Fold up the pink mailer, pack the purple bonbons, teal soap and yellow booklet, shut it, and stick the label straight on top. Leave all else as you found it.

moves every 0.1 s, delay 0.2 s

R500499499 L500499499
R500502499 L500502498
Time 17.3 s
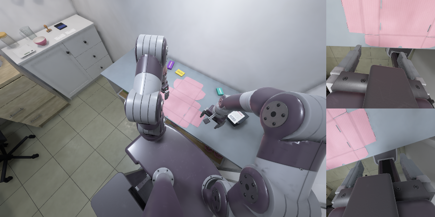C564 R570659308500600501571500430094e562545267 L496667362500600500571500429094e491552322

R500509498e500509500 L500509498e500509500
R500518498e500518500 L500517499e500518500
R500523498e500523500 L500522499e500523500
R500522499e500522500 L500522499e500522500
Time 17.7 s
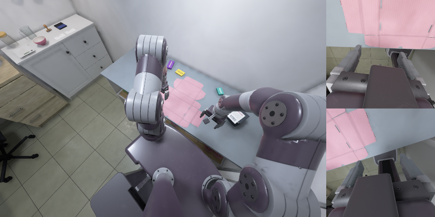C564 R570660308500600501571500430094e563544268 L496667362500600500571500429094e491551323

R500518499e500520498 L500518498e500520498
R500510499e500513497 L500510499e500513497
hold
hold
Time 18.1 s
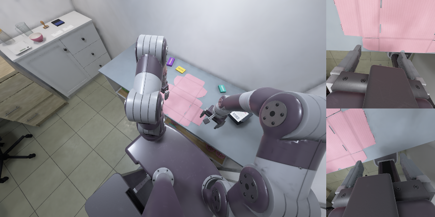C564 R570659307500600501571500430094e562544267 L496667362500600500571500429094e491551322

L500499498
hold
hold
B497504505
B488513518
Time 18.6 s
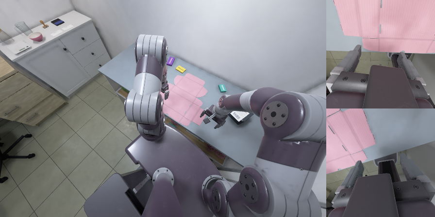C564 R570659308500600501571500430094e562545267 L496666362500600500571500429094e491552322

B477525534
B469533546
R493498500 B466536550
B470532544
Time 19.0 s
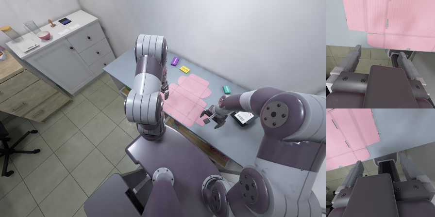C564 R568659307499600501571501430094e559545267 L494666362499600500571501429094e487552322

B479523531
B491510515
hold
hold
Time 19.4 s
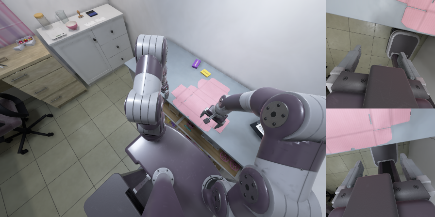C564 R572658307501600500571499430094e566545266 L498667362501600500571499429094e494552321

hold
hold
hold
hold
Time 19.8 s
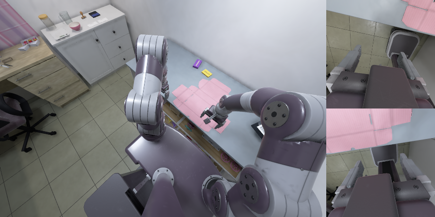C563 R570659308500600501571500430094e561545267 L495666362499600500571501429094e489552322

hold
hold
R496503505500486500500 L523501501502515497500
R490507512500472499500 L544502503503530495500
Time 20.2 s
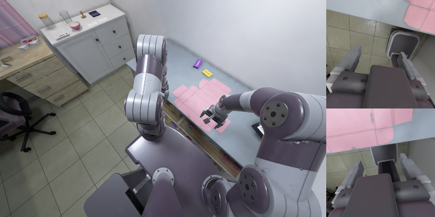C564 R570659308500600501571500430094e563545267 L496666362500600500571500429094e491552322

R489510515500465498500 L555503504503536494500
R490510515500465499500 L556503505504537493500
R489509514500465499500 L557503504504537492500
R489509514501465499500 L557502503504537492500
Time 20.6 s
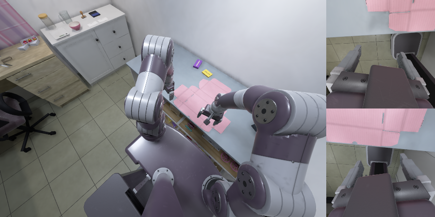C564 R567661312502600500590498456094e561548271 L510667363505600502544499410094e496553323

R489509514501465499500 L557502502504537492500
R489509514501466499500 L557502502504537492500
R489509515500466499500 L557502502503537492500
R489509515500465499500 L557502502504537492500
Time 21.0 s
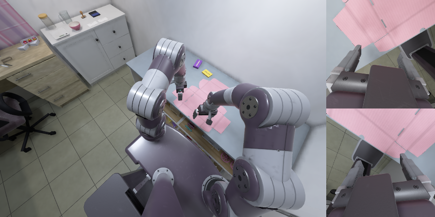C564 R562666318503600501600497507094e558552276 L534669365515599501491502400094e505558325

R489509515500465499500 L556502502504538492500
R489509513501468499500 L553501502504535492500
R493505508501480499500 L534500501502522494500
R497501502501492500500 L513499499501509497500
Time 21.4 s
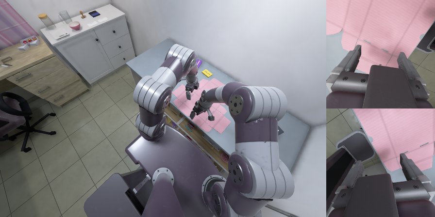C564 R558670325504600503584495554094e554557281 L557671366523597494442509419094e515566329

hold
hold
hold
hold
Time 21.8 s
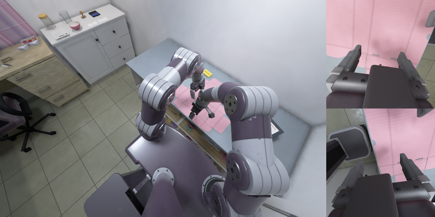C564 R556671327504600504572494569094e553559282 L565671366526596491428513432094e518569330

R501499498 L501499499
L501498499
hold
hold
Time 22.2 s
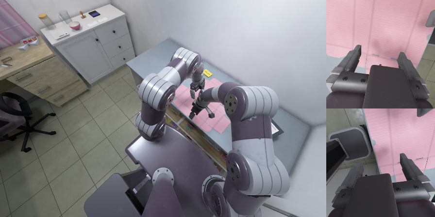C564 R556671327504600504573494568094e553559282 L565671366527596491428514432094e518569330

hold
R507523504 L511516498496500500500
R513545508 L523533496491500500500
R515552509499499500500 L530542496488500501500
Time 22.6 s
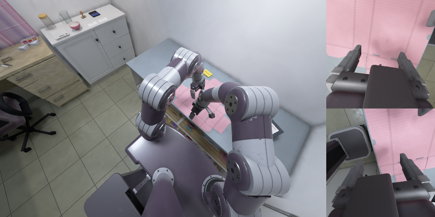C564 R556672328504600505573494568094e554559282 L566671367527596491428514432094e519569331

R513543508 L529540497489500500500
R507530503 L520532496493500500500
R502516499 L511522496496500499500
R499506498 L504514497
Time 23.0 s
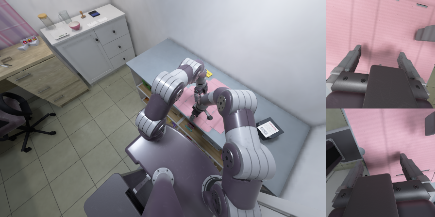C564 R561692331504600503572495569094e556574290 L577689365525594475428501431094e527586338

L501511498
L501507500
hold
hold
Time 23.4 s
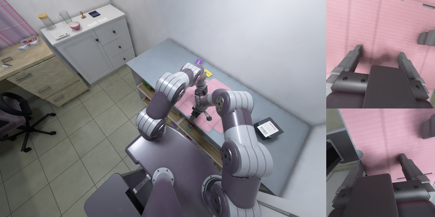C563 R562694332504600504572495569093e557578293 L579694365526593473428500431094e530594341

R500502498 L500510500
R500503498 L500514499
R502503499499500501500 L499515498
R504503502498500502500 L497515496
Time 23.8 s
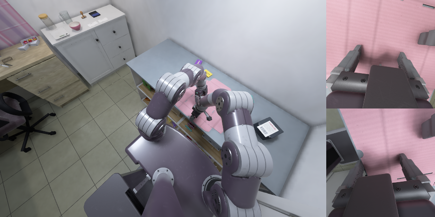C563 R562694332504600504572494569093e558578293 L579694366526593473428500431094e531595342

R507503505 L495515495
R508502507 L494515493
R509497508501500498500 L493515492
R508492508
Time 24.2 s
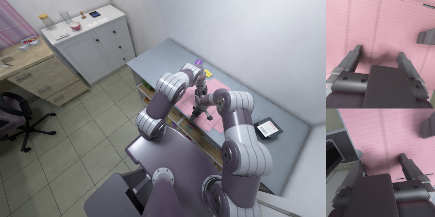C563 R563694333502600502572497569094e559579294 L579694366526593473428500430092e531595342

R508485509502501498500 L495516492500501500500
R508481510
R509480512
R510482513
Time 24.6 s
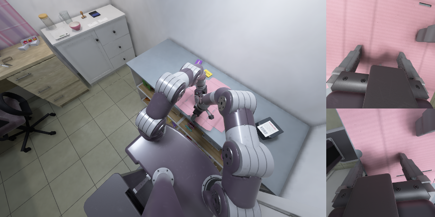C563 R564691333503600502572497569094e560577293 L578694365526593473428500430091e530594342

R509487511
R505495507 L497515493
R495507498503501498500 L499515495
R487515490 L501515497
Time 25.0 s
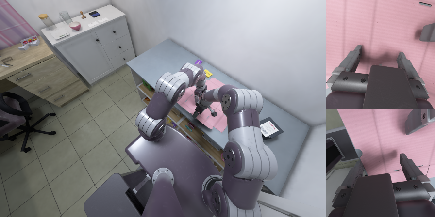C563 R566685335503600501572497570094e561573292 L578694366526593473428500430091e530594342

R487519488 L502515498
R493518493 L503515499
R502513501 L501515498
R509507507 L500515496
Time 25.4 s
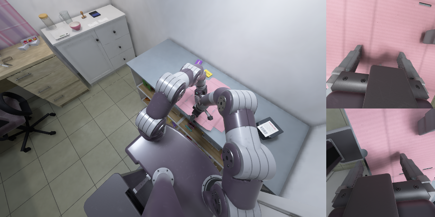C563 R562691331504600504572494569094e558575292 L579694366526593473428500430092e531595342

R510502509 L498515495
R507499507 L498515494
R505493505
R505487506 L498515494
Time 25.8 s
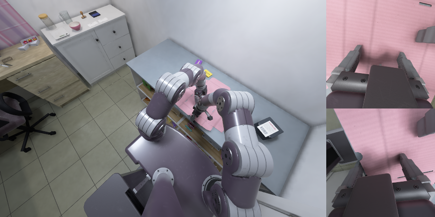C563 R564694333504600504572494569094e558578293 L578694365526593473428500430092e530594342

R507484507501500500500
R508483508502500501500
R509482509505500503500 L498515495
R510483510507500506500 L499515495
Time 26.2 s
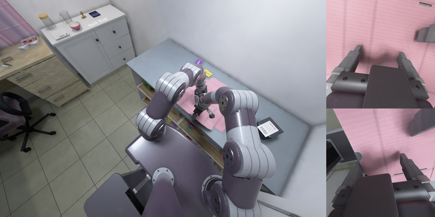C563 R565689334504600504572495569094e560576292 L579694365526593473428500430092e530595342

R512483511509500508500 L500515496
R514484513510499509500
R516487515510499509500 L500515497
R519491518510499509500
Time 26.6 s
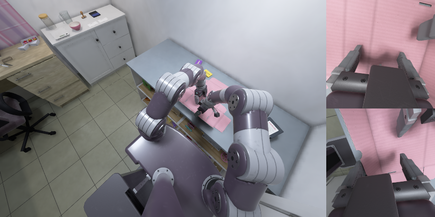C563 R569682338495599514572494569094e565571290 L579694366526593473428500431092e531595342

R521497519508500507500
R521503520505500504500
R520509518
R518513517
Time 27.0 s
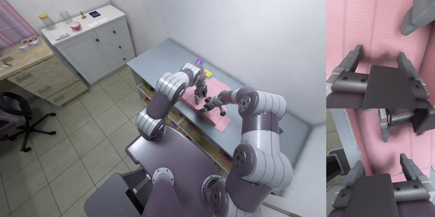C563 R576680344483595525572495569094e573571288 L579694366526593473428500431092e530595342

R514515513
R510515510
R506511507
R503507503
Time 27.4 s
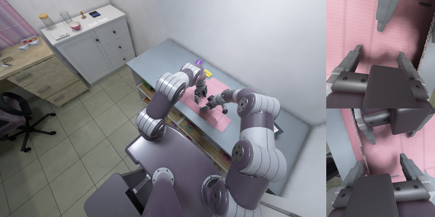C563 R582684350482595525572495569094e577579290 L579694366526593473428500430092e530595342

R498498498502500499500
R491489492
R485485486
R483484483500502499496 L500511497
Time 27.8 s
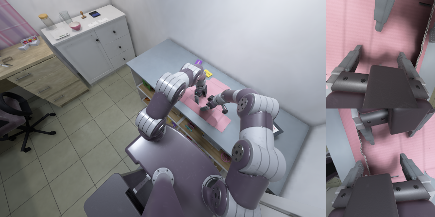C563 R581684349482595526572495569094e578580291 L579694366526593473428500430092e530595342

R490479481496514501500 L500492498500499500500
R499474480492529502494 L498471500500493501495
R508478478489542505500e495481491 L486462503499477506500e490456494
R512486475489551507494 L469468501496460511495
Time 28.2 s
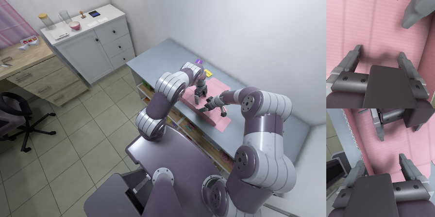C564 R576676341485596525581497559084e572569284 L578691364525593473429498429094e529593340

R515492474489555508500 L461476501495451513500
R515495476489555508496 L460481502494448514494
R514496477489556507500 L460482502494448515500
R512497477490556507497 L460483501494448515496
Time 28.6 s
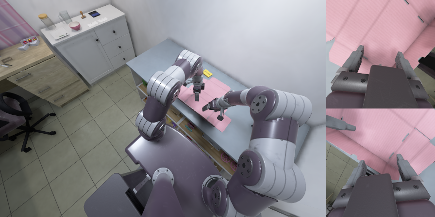C564 R581671332491598519599511489074e573561280 L566679366525595483480488403076e523576338

R509499476491557506500 L461485501494448514500
R507501476492556504500 L463488500494448513500
R504503476493556502500 L466492499495447511500
R502504477493557502500 L470496499497446510500
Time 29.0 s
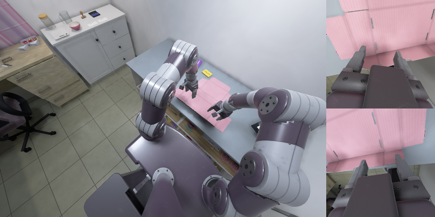C564 R586670323493599512558514420071e575558277 L550673367516598490554483417072e516565334

R500505477494557501500 L473500499498447508500
R499506476494557500500 L475502498498446507497
R497507476494556500500 L477504497499447507500
R497506478494553500500 L478505497500446507500
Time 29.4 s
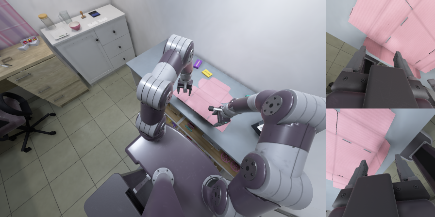C564 R587672313498600506480506402071e575556275 L538672367509599495597490480072e512559333

R498504486496534499500 L478506497500447506500
R499501494498514499500 L480506497500450505500
L487504498500468504500
R500499499
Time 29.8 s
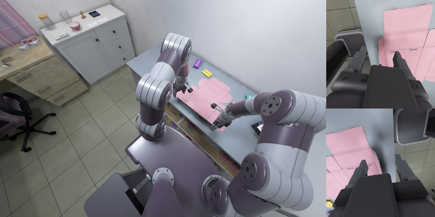C564 R586674306500600500428500431071e574555275 L529674367502600499584499554069e510558333

hold
hold
hold
hold
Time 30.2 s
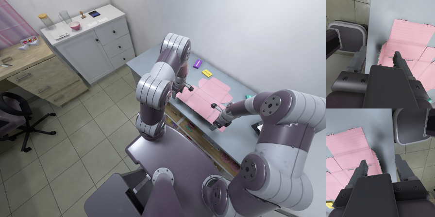C564 R586674306500600500427500431071e574555275 L527675366500600499572501569069e509558334

L499499498
hold
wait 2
R504510501500499500496 L502509500501498500497
R509521504500498501494 L505520500501497500500
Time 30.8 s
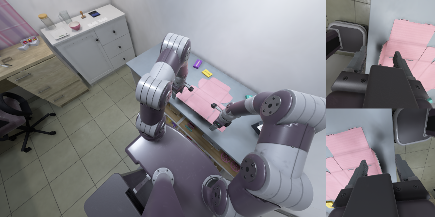C564 R586674306501600500428500431071e574555275 L526675366500600499573501569069e509558333

R511526506500497501500 L507525501500497500500
R511523506501497500500 L506522502
R506514502 L503513500501499499500
R502504499501500500460 L501504498501499499460
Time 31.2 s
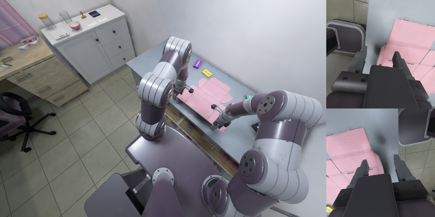C564 R589681308499600499429499429065e577562279 L528682367500600499570501571066e512564337

R501499500500500500460 L501499499501500500460
R502499502500500500464 L502499502500500500463
R503500503 L504499504
R504500502 L504499503
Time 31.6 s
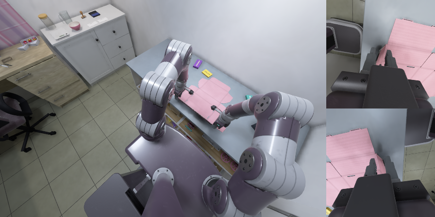C564 R591685309500600500430500428025e579565281 L529686367500600500570500572026e513566338

R503500502 L503499502
R503501502500498500500 L503499502501502500500
R506501506500486500500 L507499505501514500500
R509501511500473500500 L512499508500527500500
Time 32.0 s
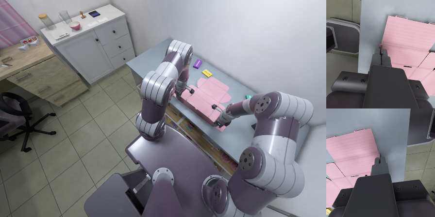C564 R592685311499600500430500428002e579566281 L531686368500600500569500572006e514567339

R510501518501460500500 L518499510500540500500
R509501524501451500500 L524499509500549500500
R506501526501446500500 L529499504500554500500
R503501525501446500500 L531499498500555499500
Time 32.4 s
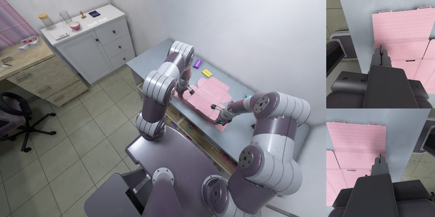C564 R595685315499600500459499409002e581568282 L535686372500600500590500544006e516569340

R500501521501448500500 L533498490500555499500
R498501515501453500500 L533498483500555499500
R498500508501460500500 L531498476500555499500
R499500501500468500500 L528499470500554499500
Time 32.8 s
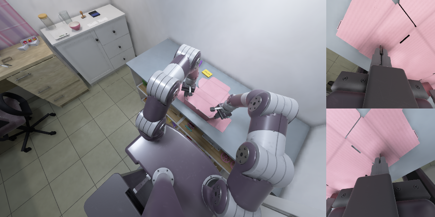C564 R597685325499600500533500406002e580573286 L547686372499600500594500467006e523572338

R501501495500475499500 L525498464500555499500
R503501491500479499500 L521498461500555499500
R505501488499485500500 L516498459500554500500
R507501486499489500500 L512499459500552500500
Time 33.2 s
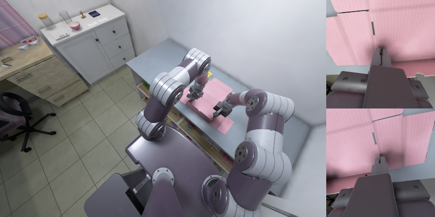C564 R596685328499600500574501433002e580573286 L559686360500600500541500409006e530571331

R508501485499492499500 L509498463499545500500
R509501484499494499500 L506498468499536500500
R510501483 L507498475499522500500
R510501483499498500500 L509499483499507500500
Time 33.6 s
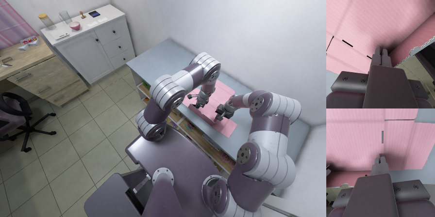C564 R599685324499600501585501447002e582572285 L565686344500600501469500405006e535569323

R509501486499497500500 L512498494499487500500
R507501488499495499500 L514498504499468500500
R503501490499490499500 L512498513500455500500
R499501492499484499500 L507499518500448499500
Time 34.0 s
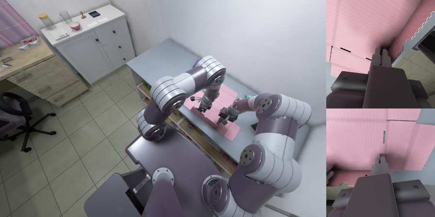C563 R603685318499600501586501450002e585570282 L569686337500600500460500408006e538569318

R491501495499474499500 L500499520500448499500
R484501498499464500500 L495498520500453500500
R479501498499456500500 L493497516500462500500
R478502495499453500500 L492498512500472500500
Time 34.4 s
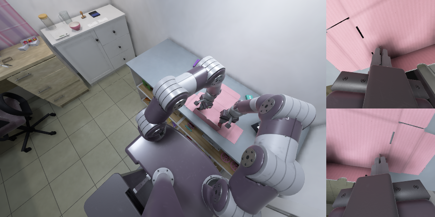C564 R603685316500600501595501470003e585569281 L572686343500600500529500404006e538571322

R479502492499457499500 L493498508500480499500
R483503490498465499500 L494498506500485499500
R490503492498477500500 L495497503499490500500
R497503495498492500500 L496497502499495500500
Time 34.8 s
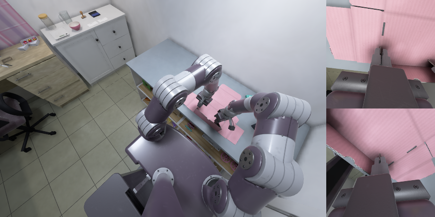C564 R594684315500600502595500531002e580567282 L570686349500600501569501427006e537571325

R508503499499514499500 L498497501499498500500
R517503502499533499500 L498497501499499500500
R523503501499547499500
R526503498499552499500
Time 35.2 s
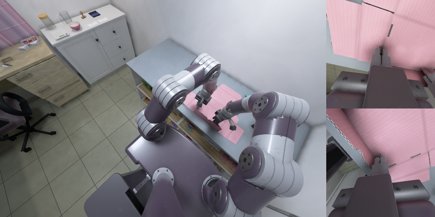C564 R593684315499600501591500542002e579567282 L569686350500600501577501436006e536571325

R527503494499554498500
R526502490500553498500
R522502487500548498500
R517501486500541498533 L499498499499501500529
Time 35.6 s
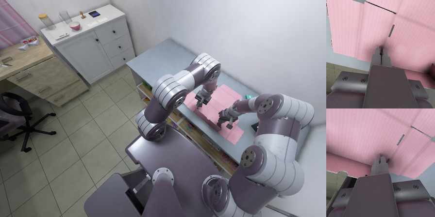C564 R603684315498600499596501472002e585569281 L568686350500600501578501437006e536571325

R510501490500526498500
hold
hold
hold
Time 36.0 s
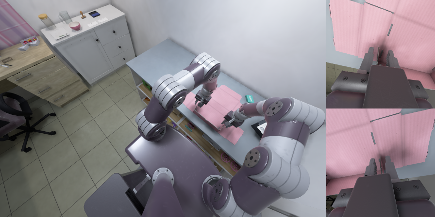C564 R610685311498600500566501424035e590570278 L568686350500600500577500436035e536571326

hold
R500496499500500500504 L499497499500500500504
R500482499500501500500 L499482500
R504467501501501500520 L500467504500499499519
